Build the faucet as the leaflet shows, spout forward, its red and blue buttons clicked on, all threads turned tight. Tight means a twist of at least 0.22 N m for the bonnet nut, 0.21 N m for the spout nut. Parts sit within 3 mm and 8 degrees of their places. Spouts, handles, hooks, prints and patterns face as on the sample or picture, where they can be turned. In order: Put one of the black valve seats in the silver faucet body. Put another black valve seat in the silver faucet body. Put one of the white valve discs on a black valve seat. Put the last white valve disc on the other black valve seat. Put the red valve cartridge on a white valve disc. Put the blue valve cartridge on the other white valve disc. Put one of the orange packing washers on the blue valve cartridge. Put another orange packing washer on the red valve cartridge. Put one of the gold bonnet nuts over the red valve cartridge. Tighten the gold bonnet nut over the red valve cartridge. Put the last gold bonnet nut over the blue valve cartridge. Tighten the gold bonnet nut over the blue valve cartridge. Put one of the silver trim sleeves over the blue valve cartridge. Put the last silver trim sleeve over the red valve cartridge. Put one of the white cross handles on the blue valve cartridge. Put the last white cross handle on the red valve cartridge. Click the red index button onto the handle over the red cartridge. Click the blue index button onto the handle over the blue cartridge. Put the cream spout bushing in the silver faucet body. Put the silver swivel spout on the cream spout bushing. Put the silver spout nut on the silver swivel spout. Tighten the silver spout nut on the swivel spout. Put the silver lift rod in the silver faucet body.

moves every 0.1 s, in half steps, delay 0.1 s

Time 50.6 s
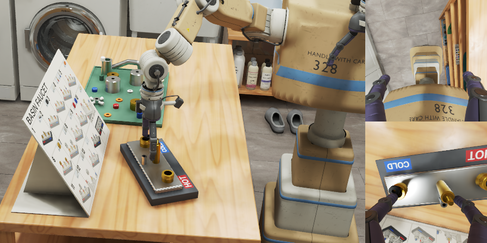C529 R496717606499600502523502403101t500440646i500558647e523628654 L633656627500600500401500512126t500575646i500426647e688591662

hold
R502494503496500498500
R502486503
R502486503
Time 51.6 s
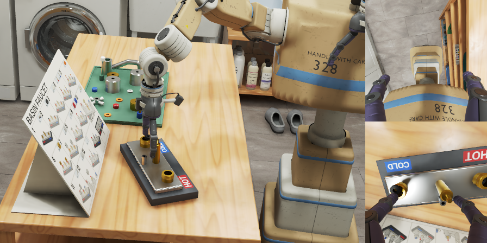C529 R496715606500600500523500403100t500441646i500558647e522627655 L633656627500600500401500512126t500575646i500426647e688591662

R502504499
R503506500
R504506502
R502508503
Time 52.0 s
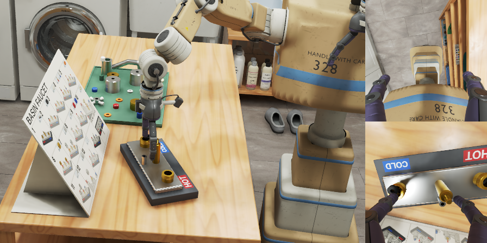C529 R496717605500600500523500403100t500441646i500558647e523628654 L633656627500600500401500512126t500575646i500426647e688591662

R502512503
R504516505
R502518506t500502501
R501496504499500498500
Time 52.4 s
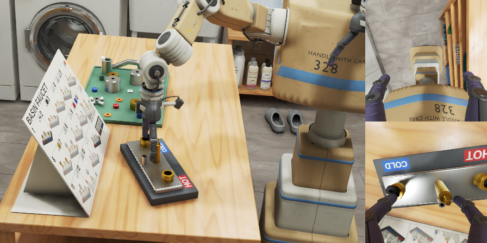C529 R496717605499600502524502403102t500440645i500558647e524629653 L633656627500600500401500512126t500575646i500426647e688591662

Rt500503502
R502498503494502499500
Rt500500499
R505498504t500499500
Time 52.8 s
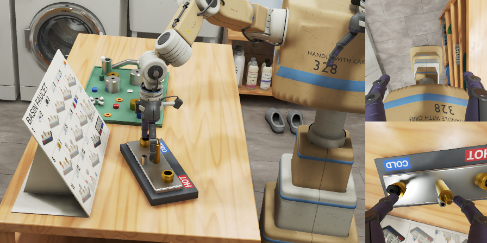C529 R496717605499600502524502403099t500443646i500558647e524629653 L633656627500600500401500512126t500575646i500426647e688591662

Rt500499500
Rt500499500
R505500504497502500500
R504504505
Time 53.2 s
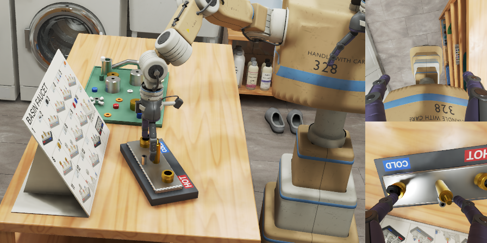C529 R496717605499600501523501403100t500442646i500558647e523629654 L633656627500600500401500512126t500575646i500426647e688591662

R504508505
R504512505
R504516505
R504520505
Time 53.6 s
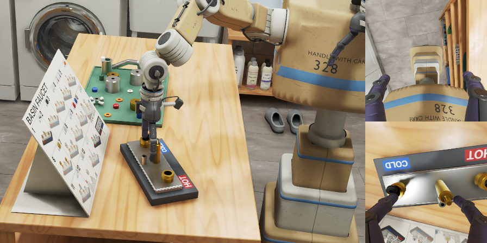C529 R496717605499600502524502403100t500441645i500558647e524629653 L633656627500600500401500512126t500575646i500426647e688591662

R505522506t500500501
R505514506t500499501
R505510504
R505516504
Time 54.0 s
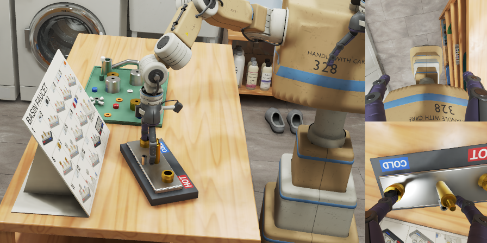C529 R496720605499600502524502403100t500441646i500558647e523630653 L633656627500600500401500512126t500575646i500426647e688591662

R504518505
R505522506
R503526508
R503528508
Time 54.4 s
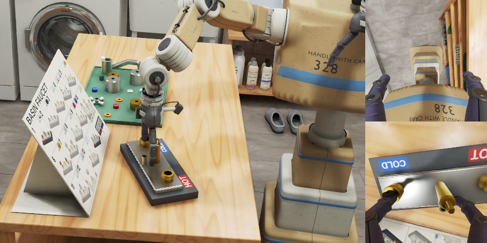C529 R496722605498600503524503403101t500440646i500558647e524632651 L633656627500600500401500512126t500575646i500426647e688591662

R503526508
R503526508t500502502
R502520509t500502501
R502520509
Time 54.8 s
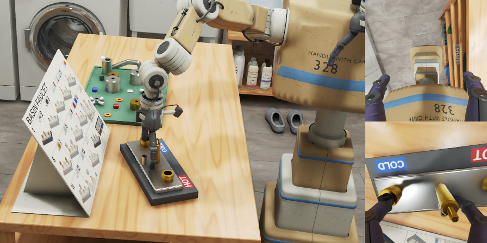C529 R496723605499600502524502403101t500440646i500558646e523633652 L633656627500600500401500512126t500575646i500426647e688591662

hold
Rt500503500
hold
R503516508
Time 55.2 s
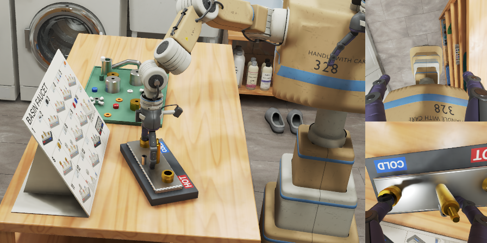C529 R496723605500600501524501403100t500441646i500558646e522633652 L633656627500600500401500512126t500575646i500426647e688591662

R503508508
R503498508
R502490506
R502482506
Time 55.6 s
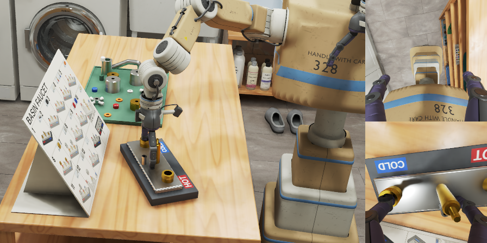C529 R496723605500600501523501403099t500443646i500558647e522632653 L633656626500600500401500512126t500575646i500426647e688591662

R504474505
R504468502
R506466501t500498499
R504468502
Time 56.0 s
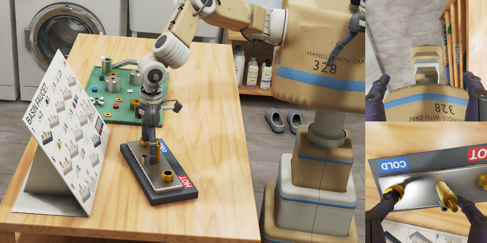C529 R496718605500600499523499403099t500443646i500558647e522629655 L633655627500600500401500512126t500575646i500426647e689591662

R504472502t500499500
R502480503t500499500
hold
R502494503500500500500
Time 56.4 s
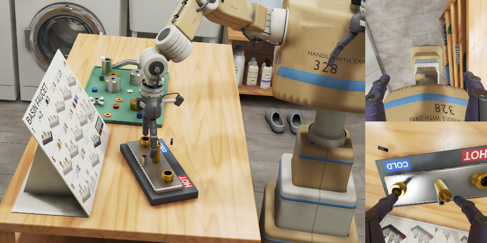C529 R496715605500600500523500403100t500442646i500558647e523627655 L633656627500600500401500512126t500575646i500426647e688591662

hold
hold
R502498503
hold
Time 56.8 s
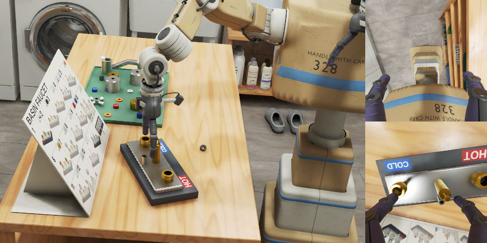C529 R496715605500600500523500403100t500442646i500558647e523627655 L633656627500600500401500512126t500575646i500426647e688591662

hold
hold
R504478502t500508500i500492500
R504456502t500512500i500488500
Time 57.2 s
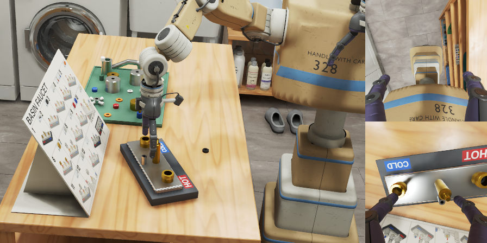C529 R496713605500600500523500403097t500443646i500557647e523627655 L633656627500600500401500512126t500575646i500426647e688591662

R508434501t500511500i500488500
R520424503i500488495
R550450513t500503500i500488490
R575492526t500504498i500487485
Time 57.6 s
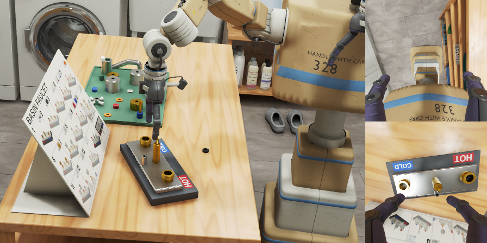C529 R501701606500600500523500403069t500454646i500540642e526619658 L633656627500600500401500512126t500575646i500426647e688591662

R579528538t500506493i500489488
R572548546t500508490i500490493
R569554551t500511487i500490498
R571552557t500510490i500495500
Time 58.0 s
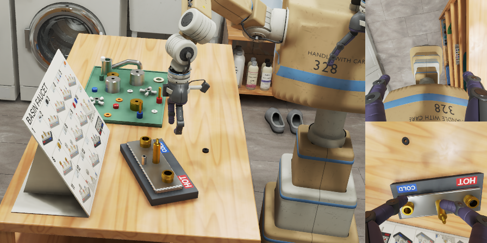C529 R518712616499600500523500403042t500466634i500525631e519619667 L633656627500600500401500512126t500575646i500426647e688591662

R567548559t500508494i500495500
R566548560t500505498i500497500
R565544559t500504500
R561542557t500504500
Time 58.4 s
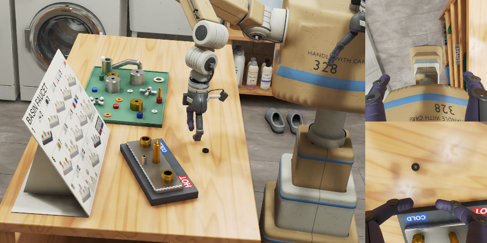C529 R530721627499600500523500403032t500473630i500522631e514623672 L633656627500600500401500512126t500575646i500426647e688591662

R547534545t500506500
R533526533
R516512518
R508502507
